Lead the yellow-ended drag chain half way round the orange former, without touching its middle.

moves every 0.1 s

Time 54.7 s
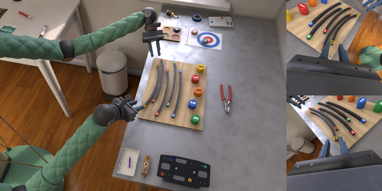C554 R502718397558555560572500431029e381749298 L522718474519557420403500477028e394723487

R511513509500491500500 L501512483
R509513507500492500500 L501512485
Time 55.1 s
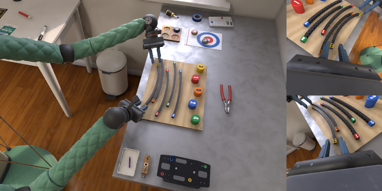C554 R506725401551556566579500439029e385746297 L523724467519557420403500477028e394726484

R501505503 L499505495
R501503501 L499502497
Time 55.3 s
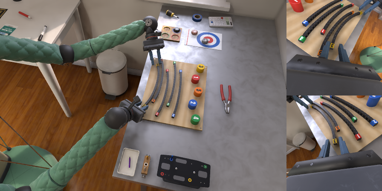C554 R507726402550556566580500439029e386746297 L523726467519557420403500477028e393727483

L499500498
hold
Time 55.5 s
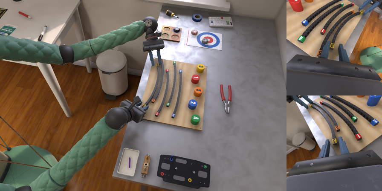C554 R507727402550556566580500439029e386746297 L523727466519557420403500477028e393727483

hold
hold
R499498499500500500471 L499498499500501500472
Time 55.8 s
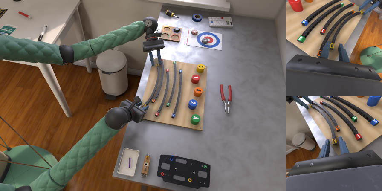C554 R507727402550556566580500439029e386746297 L523727466519557420403500477028e393727483

hold
hold
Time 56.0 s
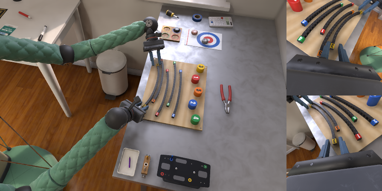C554 R507727402550556566580500439026e386746297 L523727466518556419402500478016e394727483

hold
hold
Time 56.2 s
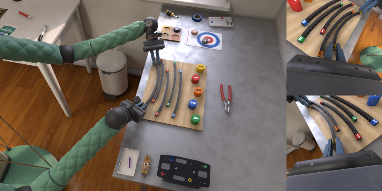C554 R507727402550556566580500439011e386746297 L523727466518556419402500478011e394727483

hold
R499494500 L499494499
R499488500e505496507 L499487499
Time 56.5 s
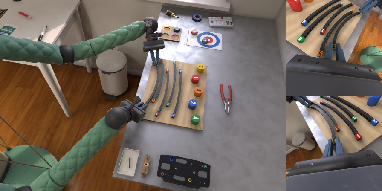C554 R507726402550556566580500439011e386746297 L523726466518556419402500478011e394727483

R504478502501501503500e513490512 L502477496501498503500
R511469504502504509500e529477506 L506468491503496508500
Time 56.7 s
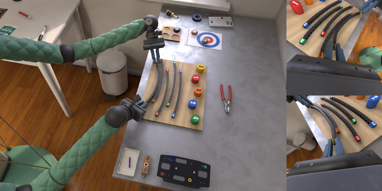C554 R508723402550556566579502439011e387745299 L524722466518557420403498477011e395726483

R519465505503505513500e542466504 L512465486504495513500e527474503
R525468504503505516500e548458501 L518468483505495516500e532464508
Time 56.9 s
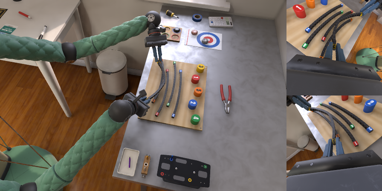C554 R512715404547560565576510436011e395738299 L526715463515561422404490473011e400721484

R531475505503505517500e546456506 L524475481505494516500e537464500
R537479507502506516500e546450507 L528479478505494514500
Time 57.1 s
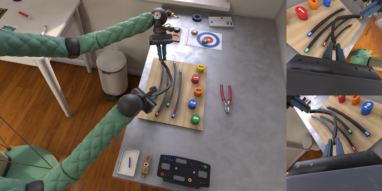C554 R518711405541564565572521434011e405730299 L532711459511565425407480469011e406714485

R542482508501506511500e544448509 L533482474504494510500
R547485507500506505500e538450513 L537486472503494505500
